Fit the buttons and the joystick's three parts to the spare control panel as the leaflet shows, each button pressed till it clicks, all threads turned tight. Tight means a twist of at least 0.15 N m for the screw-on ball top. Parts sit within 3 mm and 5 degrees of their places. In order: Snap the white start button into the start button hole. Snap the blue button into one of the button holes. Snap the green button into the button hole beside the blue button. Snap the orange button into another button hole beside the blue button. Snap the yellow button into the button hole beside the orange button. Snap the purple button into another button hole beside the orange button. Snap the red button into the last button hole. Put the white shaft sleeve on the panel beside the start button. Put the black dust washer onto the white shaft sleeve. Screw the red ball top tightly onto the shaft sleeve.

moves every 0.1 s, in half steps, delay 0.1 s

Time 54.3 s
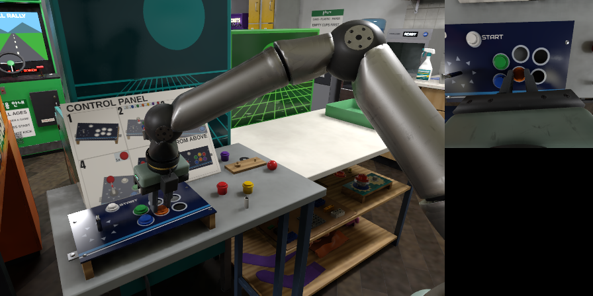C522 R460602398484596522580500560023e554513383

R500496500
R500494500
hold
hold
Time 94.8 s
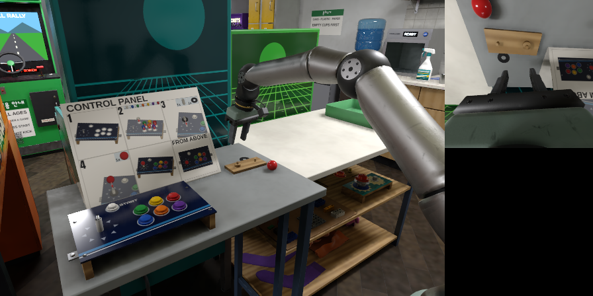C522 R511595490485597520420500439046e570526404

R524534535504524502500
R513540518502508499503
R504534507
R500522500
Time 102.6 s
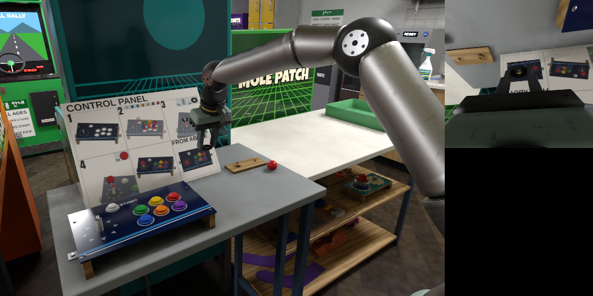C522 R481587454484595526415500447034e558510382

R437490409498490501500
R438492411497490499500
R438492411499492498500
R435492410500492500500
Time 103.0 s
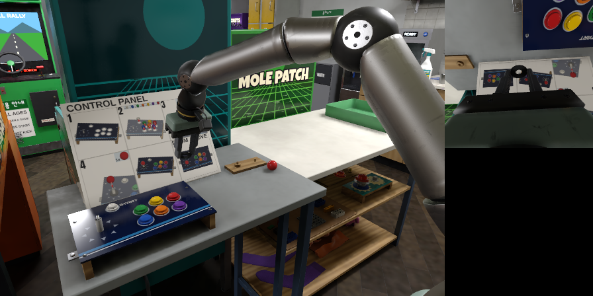C522 R469585437482595524419500442034e554508376

R438490411500492500500e476500474
R438490411500490500500
R438490411500490500500
R437490409500492500500
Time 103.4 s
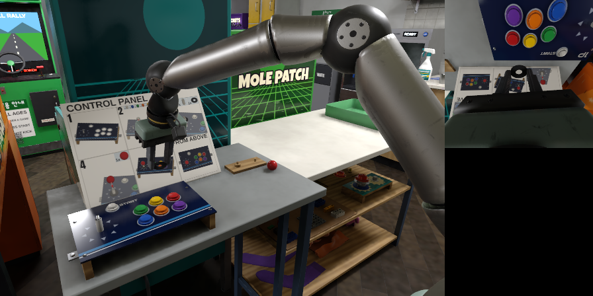C522 R455583417481595523423500436034e548508370

R438492411500492500500
R436496412500490500500
R439500413498490501500
R444512422499492503500
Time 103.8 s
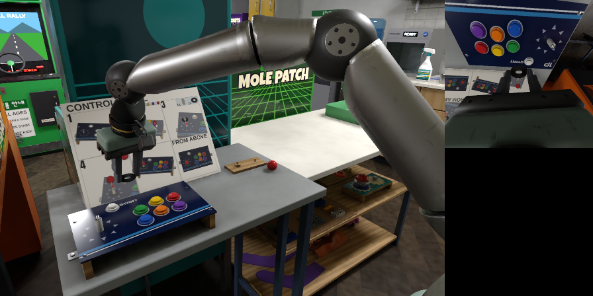C522 R441581397480595522427500431034e540510363

R453524434501494502500
R468540456500496500500
R483550475
R494544490
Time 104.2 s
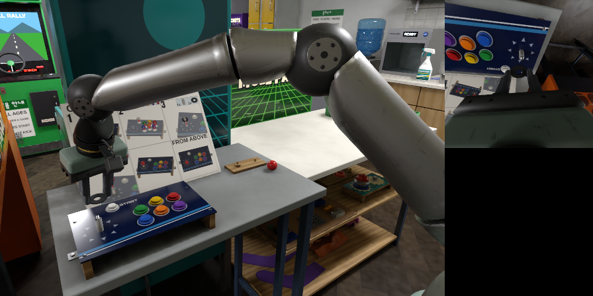C522 R431586382478595521431500428034e532514359

R498530497
R500516500
R501510502
hold
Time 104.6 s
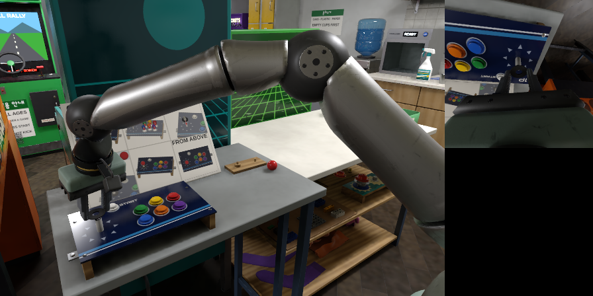C522 R430593381478595521431500428034e530516359

R500510500
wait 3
R507516496
R512520493
R510522494
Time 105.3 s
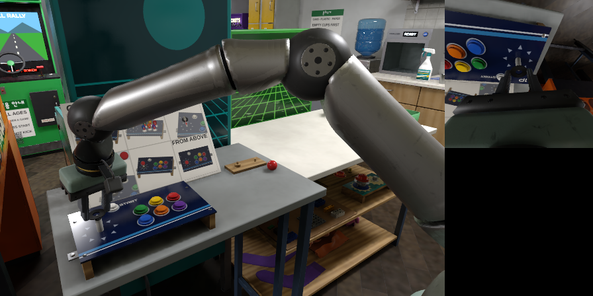C522 R431596380478595521431500428034e531515359

R502504499
R500502500
R500506500
R500508500
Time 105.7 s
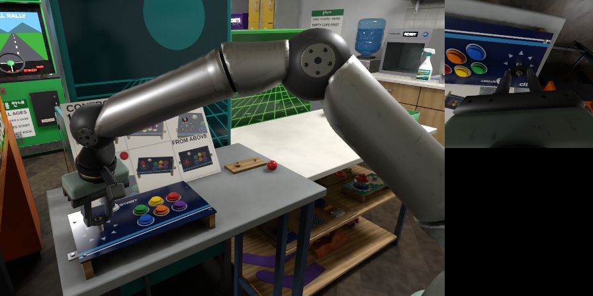C522 R431597380478595521431500428034e531515359

R500506500
R500504500
hold
hold
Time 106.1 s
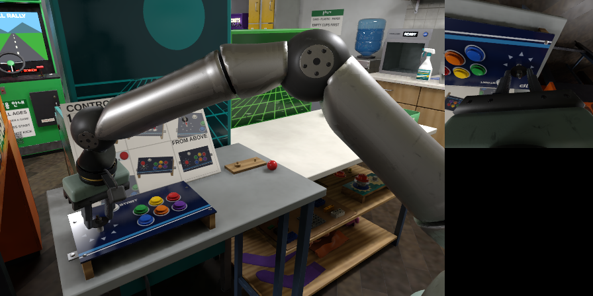C522 R431598380478595521431500428034e530516359

hold
R500504500e499502507
R500510500
R500518500
R502522499
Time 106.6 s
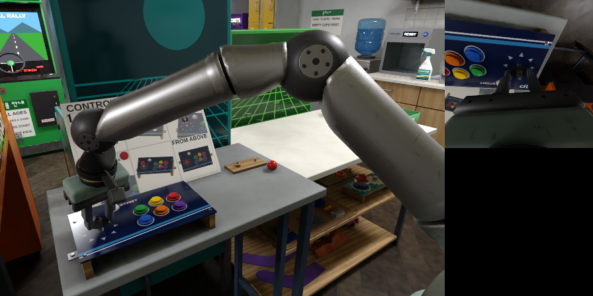C522 R431599380478595521431500428034e530516360

R500518500
R500512500
R500506500
R501502502500500500512
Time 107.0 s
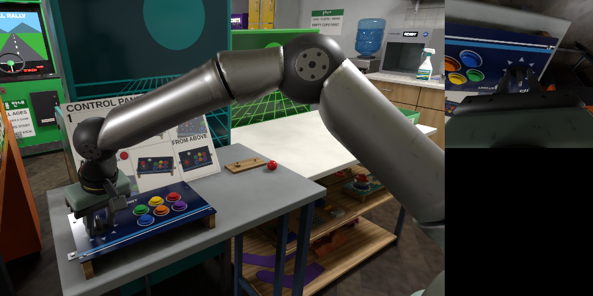C522 R431603380478595521431500428034e529517360

hold
hold
hold
R500498500
R500488500
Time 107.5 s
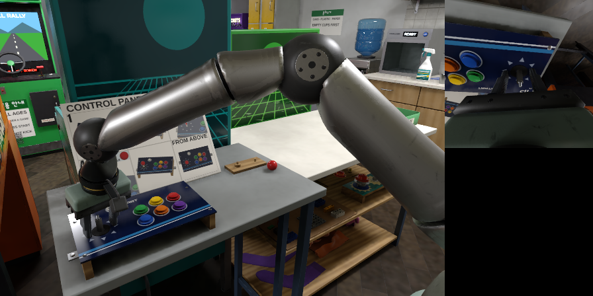C522 R431603380478595521431500428046e529517360

R501470502
R510448510
R523436519500498500500
R528446525499490498500
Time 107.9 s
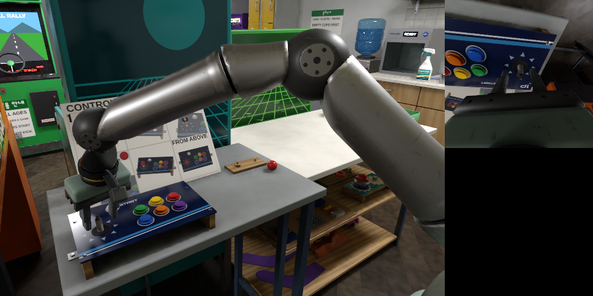C522 R432596381478595521431500428046e532515360

R533466530498480497500
R543482540498466497500
R557486548497456495500
R568496558496454493500
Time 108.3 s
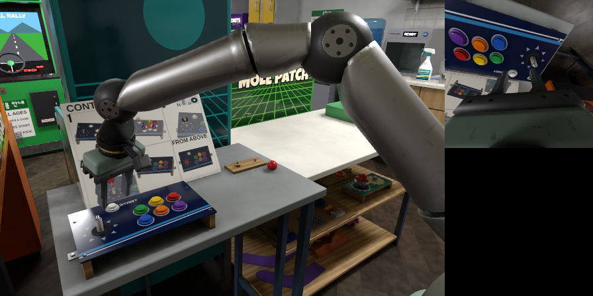C522 R440588388477596517443500418046e541509364

R574504566496452493500
R578506568497452495500e562498557
R579506570499452494500
R582508571498452492500
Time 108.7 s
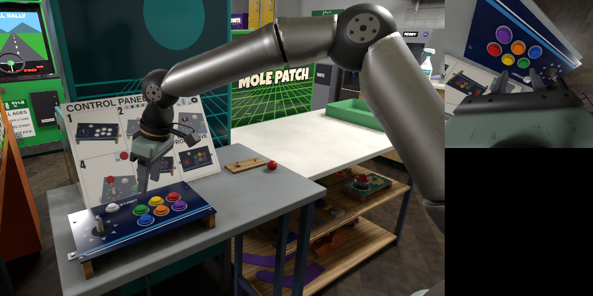C522 R459588404477597505481500402046e557507378

R581508569498452492500
R582510571501452493500
R580508572502452492500
R580508572502452492500
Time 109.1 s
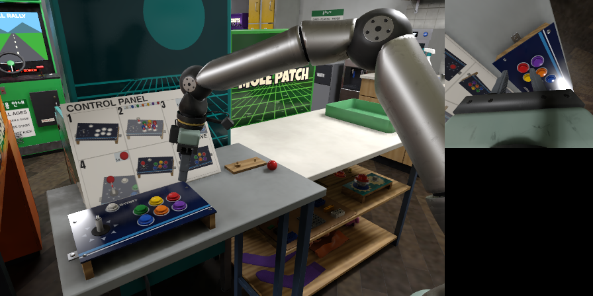C522 R474589418482598497513500401046e566508385

R580508572501452495503
R582506571501452495500
R582508571503452494500e541522536
R580508572506452494500
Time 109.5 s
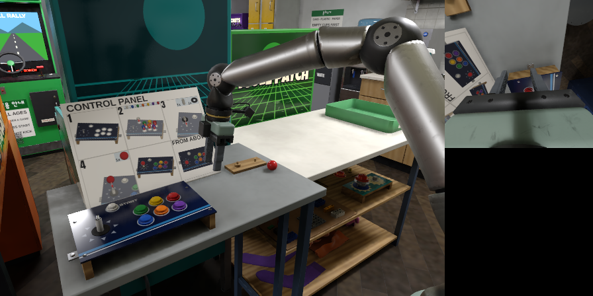C522 R492591434488599493548500412049e575512392

R582508575506452494500
R580508572504452495500
R579508575504452495500
R579506575507452496500
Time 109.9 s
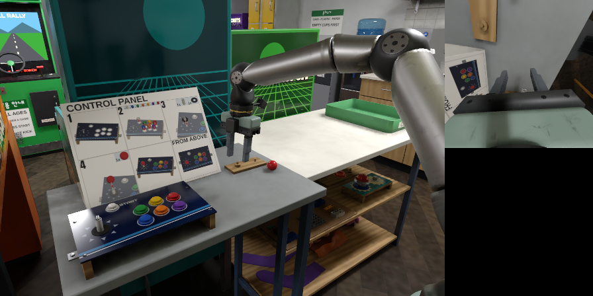C522 R510593450494600494577500436049e584517399

R577508571507452496500
R573510567507452496500
R564510560506454499500e532524521
R552512546506462499500e529522518
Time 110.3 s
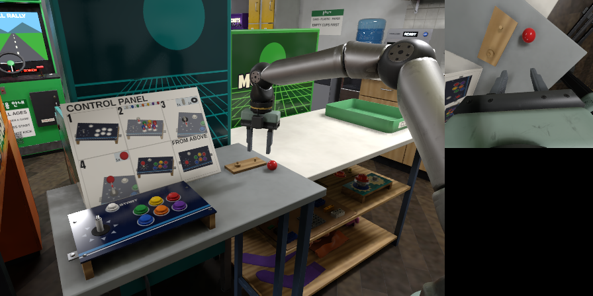C522 R529595467499600498596500472049e593523405

R540516537505472497500
R528526530502484499500
R526536526
R518534515
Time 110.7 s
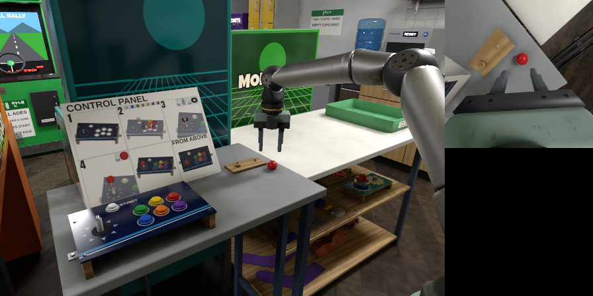C522 R537598475500600500599500490049e596526407

R505526504
R500518500
R500510500
R500504500
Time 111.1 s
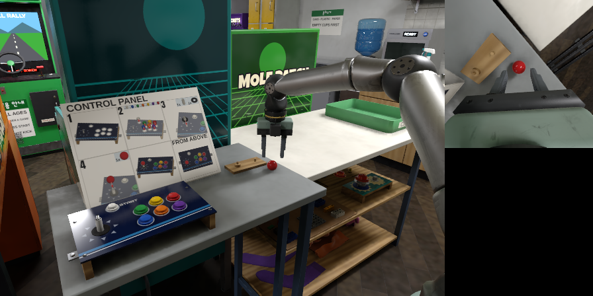C522 R539604477500600500599500490049e597529409

R500502500
hold
hold
R500500500
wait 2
R500510500
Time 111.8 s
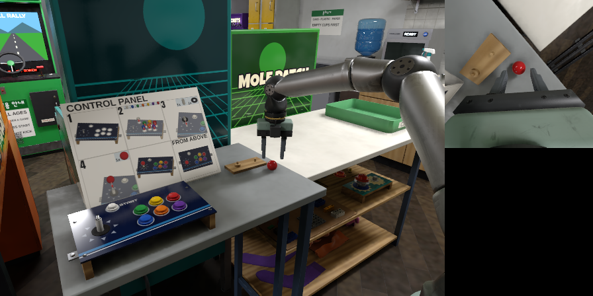C522 R539605477500600500599500490049e597529409

R500522500
R500532500
R500534500
R500532500
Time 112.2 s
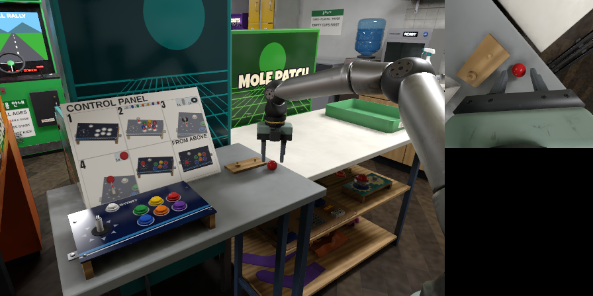C522 R539610477500600500599500490049e597531410

R500524500
R500512500
R500504500
hold
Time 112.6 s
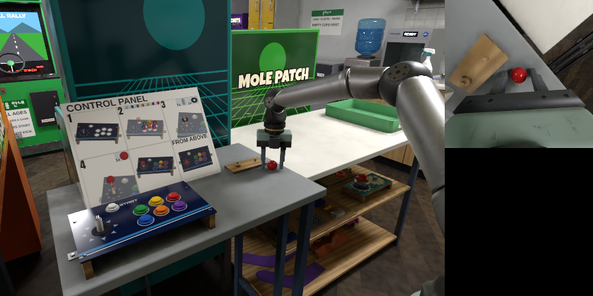C522 R539615477500600500599500490049e597532411

R500500500500500500460
R500500500500500500460
R500500500500500500460
hold
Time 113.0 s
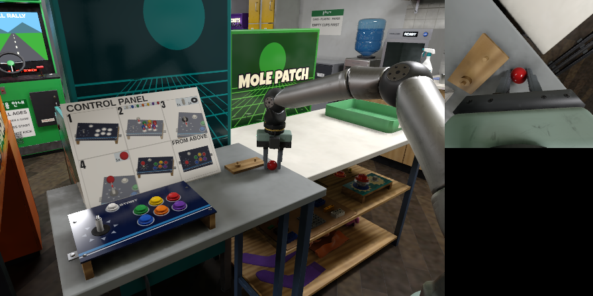C522 R539615477500600500599500490033e597532411

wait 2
R500486500
R499470498
R491446492
R480430481500498500500
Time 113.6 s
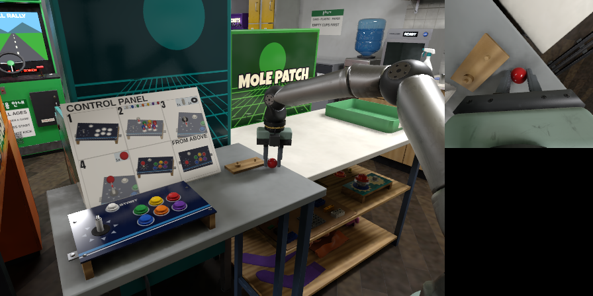C522 R539610476500600500599500490032e596530409

R460428465502492499500e488468479
R442442450500484500500
R430460438500480500500
R425476432500480500500
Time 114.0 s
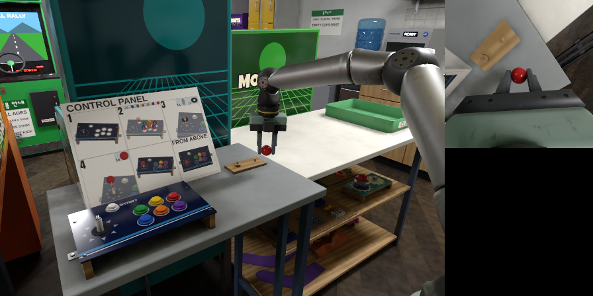C522 R531597469500600500600500496032e594524406

R423486429498480501500
R421490430498480501500
R421490430500482500500
R422490432500482500500e461496492
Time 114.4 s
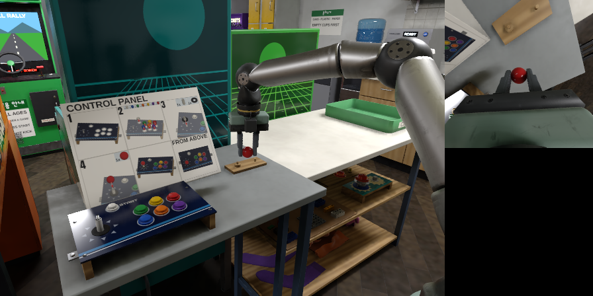C522 R512593452500600500599500513032e584519401

R424492431500480500500e460500495
R424492431500480500500
R421490430500482500500
R422490432498482501500
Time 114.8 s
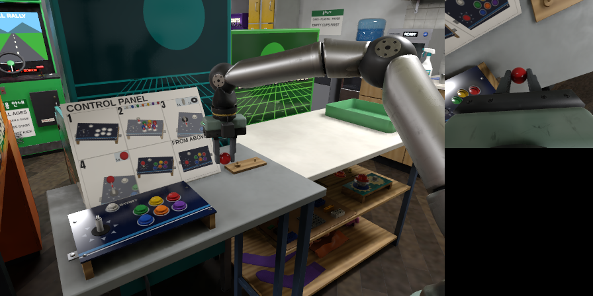C522 R494591436500600500596500528032e575519399

R424492431498480501500
R424492431500480500500
R421490430500482500500
R421492430500482500500e439518486
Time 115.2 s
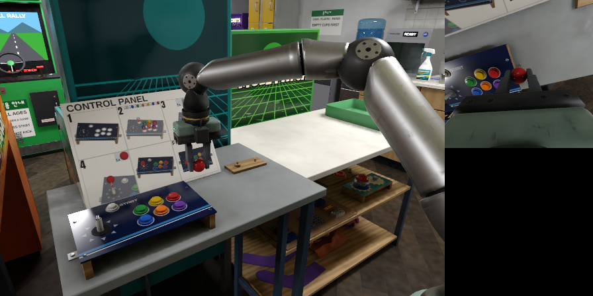C522 R477589421500600500591500542032e562521396

R422492432501482502500
R424492431501482502500
R423490429500480500500
R422490432500480500500
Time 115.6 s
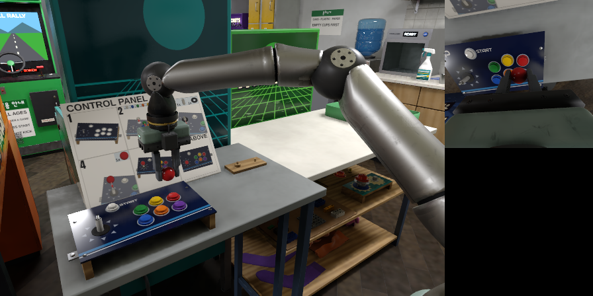C522 R462587407500600500585500553032e551524393

R422492432500482500500
R424492431500480500500
R425496432500478500500
R430500438501478502500
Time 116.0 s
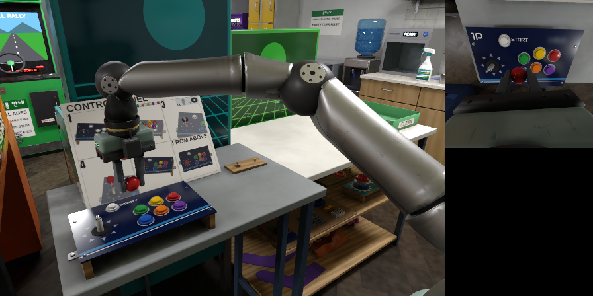C522 R445585392500600500576500565032e535530384

R445510451501486502500
R461518464
R478522482
R493522495
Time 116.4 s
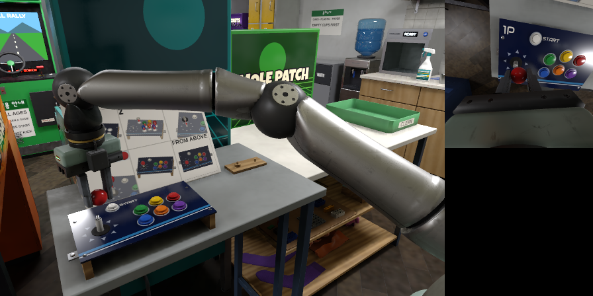C522 R432587381500600500569500573032e522537375

R500516500
R500510500e500508509
R500506500
hold
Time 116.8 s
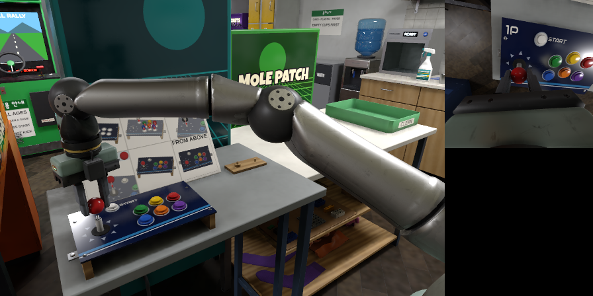C522 R431591380500600500569500573032e522539376

hold
hold
hold
R500504500
R501508502
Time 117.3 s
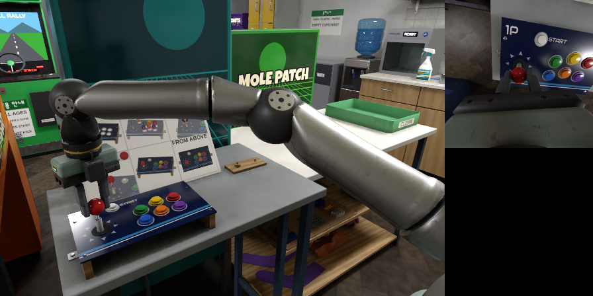C522 R431591380500600500569500573032e522539376

R501510502
R502508499
R501508497
R499512498
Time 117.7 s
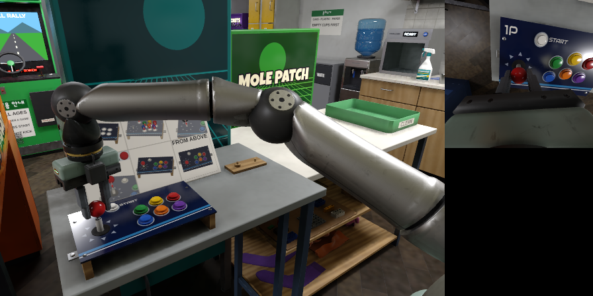C522 R431592380499600500569500572032e522539376

hold
R501504502
hold
hold
R501504502500544500500
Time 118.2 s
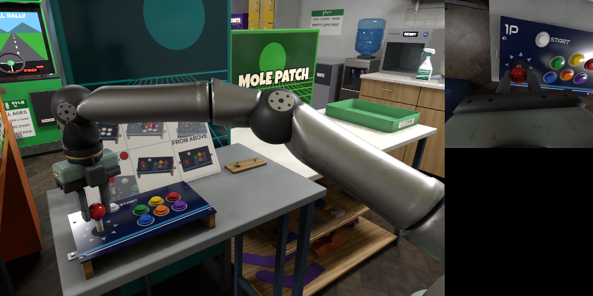C522 R431594380499600500569500573032e522539377

R501504502500588500500
R501504502500604500500
R501504502500606500500
R501504502500606500500
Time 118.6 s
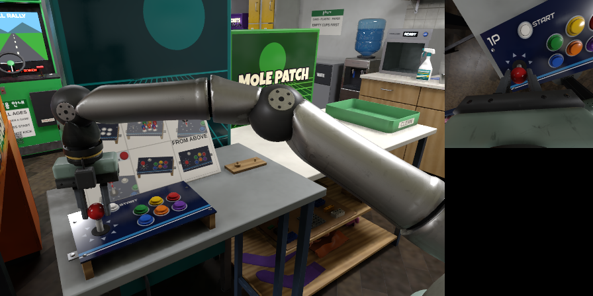C522 R431594380500600500600500509032e522537374

R501504502500606500500e499494494
R501504502500606500500
R501504502500606500500
R501504502500606500500
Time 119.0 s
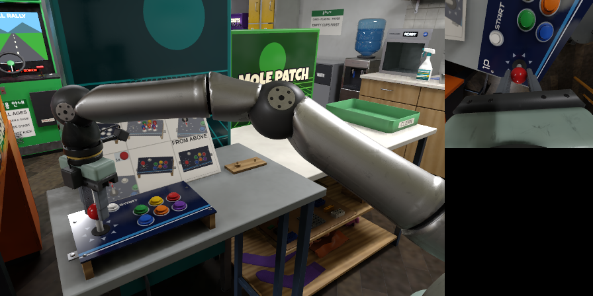C522 R431594380500600500581500442032e522535373

R501504502500606500500
R501504502499606498500
R501504502499606498500e498498492
R501504502500606500500
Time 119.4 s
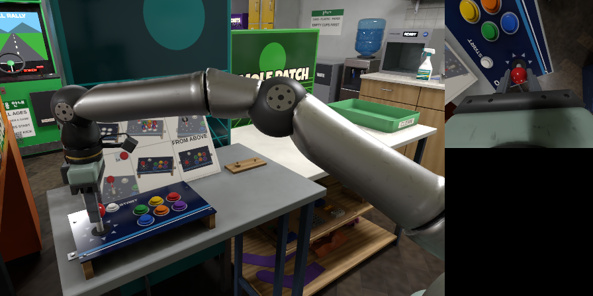C522 R431594380500600500515500401032e521533369

R501504502500606500500
R501504502499606498500
R501504502500606500500
R501504502500606500500
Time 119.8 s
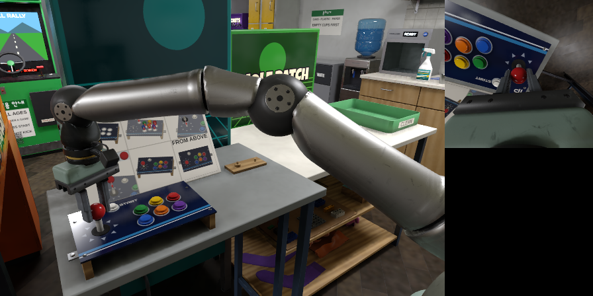C522 R431594380500600500439500421032e521532367

R501504502500606500500
R501504502500606500500e498496492
R501504502500606500500
R501506502500606500500
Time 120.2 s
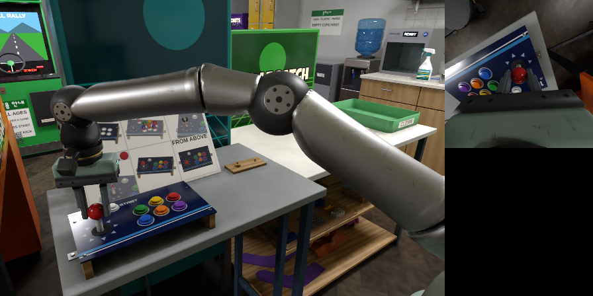C522 R431594380500600500401500489032e520530364

R501506502500606500500
R501506502500606500500
R501506502500606500500
R501506502500606500500
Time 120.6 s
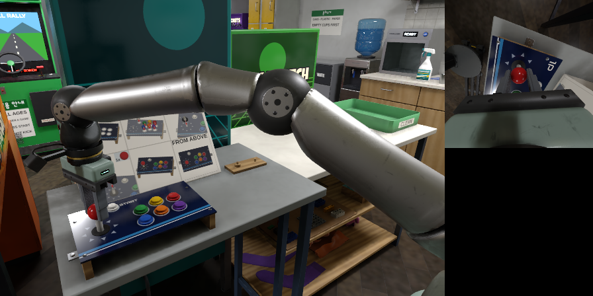C522 R431594380500600500423500564032e520529360

R501506502500598500500
R501506502500560500500
R501504502501522497500
hold
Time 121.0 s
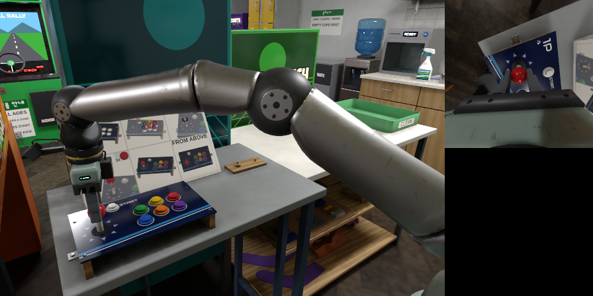C522 R431594380499600500469500595032e519528357

hold
R501506502500500500510
hold
R500502500500492500500
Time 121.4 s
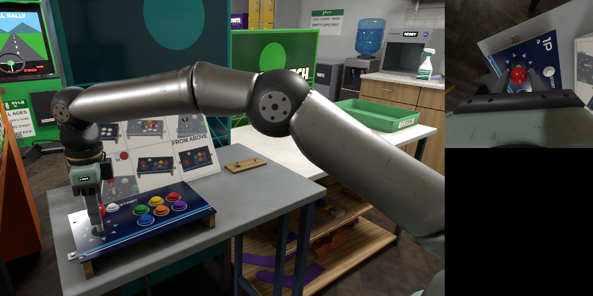C522 R431595380500600500470500595042e519529357

R500498500500454500500e503502514
R500498500500414500500
R501500502500396500500
R499500498500392500500
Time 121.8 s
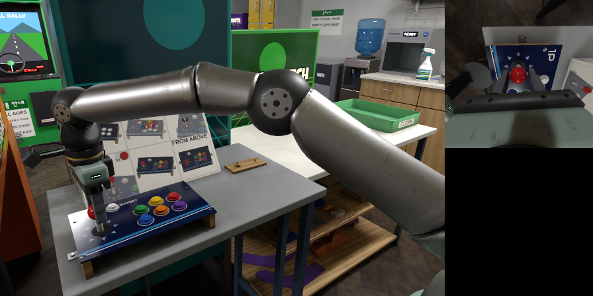C522 R431594380500600500431500573042e519529360

R500500500500392500500
R500500500500392500500
R500500500500392500500
R500500500500394500500
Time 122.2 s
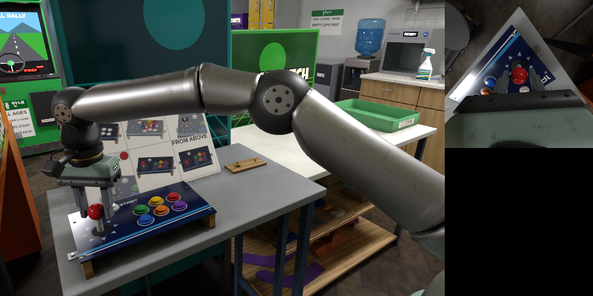C522 R431594380500600500401500488042e520530363

R500500500499394498500e505512520
R500500500499392498500
R499500503500392500500
R500498500500392500500
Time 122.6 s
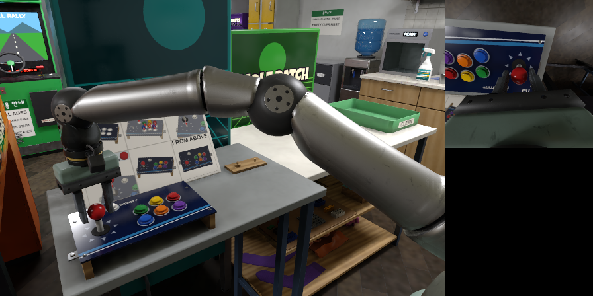C522 R431594380500600500434500425042e521532366

R502500499500392500500
R500502500500392500500
R500500500500392500500
R500500500500392500500
